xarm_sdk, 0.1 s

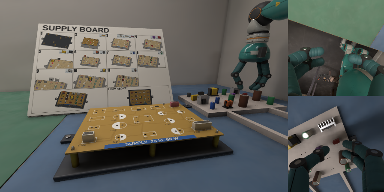R 580 -487 58, 0 0 -100, -35 -94 0, 26, tips 0 -22 145, 12 21 146, -12 21 146. L 272 326 202, 0 1 -100, 28 -96 -1, 43, tips 0 31 130, 12 -29 130, -12 -29 131. Base. Head -11 15. Camera 186 -18 149, 95 -19 -26, -19 -98 0
right.set_servo_cartesian([580.2, -486.9, 57.8, -179.8, 0.1, -20.4])
right.set_gripper_position(175)
right.move_thumb(0.0, -22.1, 145.5)
right.move_index(11.5, 21.3, 146.3)
right.move_middle(-11.5, 20.5, 146.2)
left.set_servo_cartesian([272.1, 326.1, 202.3, -179.7, -0.1, 16.0])
left.set_gripper_position(291)
left.move_thumb(0.0, 31.0, 129.8)
left.move_index(11.5, -29.3, 130.5)
left.move_middle(-11.5, -29.4, 130.5)
base.move(0.0, 0.0, 0.0)
head.move(-11.2, 15.1)

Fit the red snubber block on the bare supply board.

right.set_servo_cartesian([581.0, -488.1, 53.8, -179.8, 0.1, -20.9])
right.set_gripper_position(174)
right.move_thumb(0.0, -22.0, 145.5)
right.move_index(11.5, 20.6, 146.3)
right.move_middle(-11.5, 20.5, 146.0)
left.set_servo_cartesian([271.9, 326.2, 202.3, -179.7, -0.1, 16.0])
left.set_gripper_position(290)
left.move_thumb(0.0, 30.9, 129.8)
left.move_index(11.5, -28.9, 130.4)
left.move_middle(-11.5, -29.1, 130.8)
head.move(-11.4, 15.2)
